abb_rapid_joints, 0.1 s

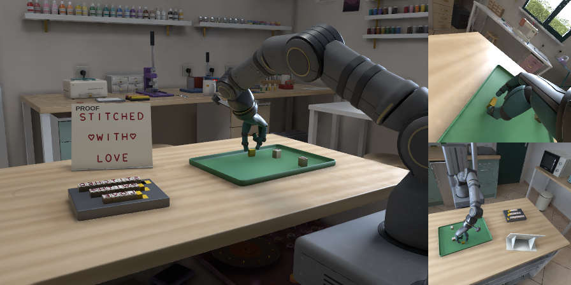R joints -18 54 -28 62 -17 61 104, 626 -80 34, 17 0 -99, -1 -100 -1, 16, tips 12 19 104, 13 60 106, 6 36 62. Torso joints 447. Base. Camera -278 638 307, 82 -53 -22, -54 -84 1
MoveAbsJ [-17.8,53.6,-27.6,62.3,-17.4,61.1,103.6], vmax, fine, tool0;
g_MoveTo 15.9;
Set_thumb [12.0,19.4,104.5];
Set_index [12.6,59.5,105.8];
Set_middle [5.7,36.1,62.0];
Set_torso [447.0];
Set_base [0.0,0.0,0.0];

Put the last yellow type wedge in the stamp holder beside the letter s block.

MoveAbsJ [-17.9,54.2,-27.6,62.7,-17.4,60.4,104.2], vmax, fine, tool0;
Set_thumb [12.2,19.1,104.5];
Set_middle [5.7,36.2,62.2];
Set_base [0.0,0.2,0.0];
